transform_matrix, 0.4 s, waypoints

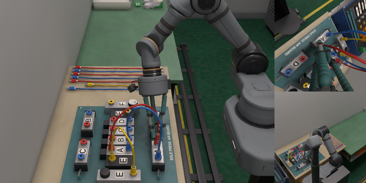R 386 -8 85, -10 49 -86, -15 85 50, 18. Base. Camera 460 806 853, 0 -81 -59, -100 0 1
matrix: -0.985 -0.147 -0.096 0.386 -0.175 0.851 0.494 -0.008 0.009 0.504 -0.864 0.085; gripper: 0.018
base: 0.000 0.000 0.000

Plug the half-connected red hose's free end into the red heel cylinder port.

matrix: -0.983 -0.150 -0.104 0.384 -0.182 0.861 0.475 -0.008 0.018 0.486 -0.874 0.067; gripper: 0.000
